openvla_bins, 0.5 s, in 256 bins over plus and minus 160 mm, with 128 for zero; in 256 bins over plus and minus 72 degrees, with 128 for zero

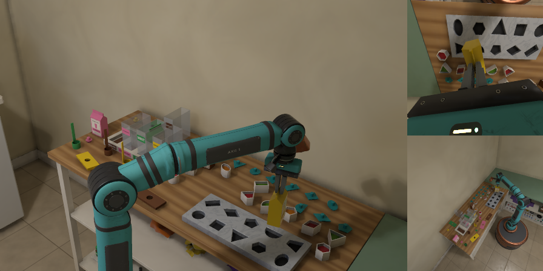R 252 179 1430, -2 87 50, -92 -22 34, 6. Base. Camera 1103, 2 -87 -50

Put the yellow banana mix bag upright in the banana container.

72 76 186 128 132 131 13 128 128 128
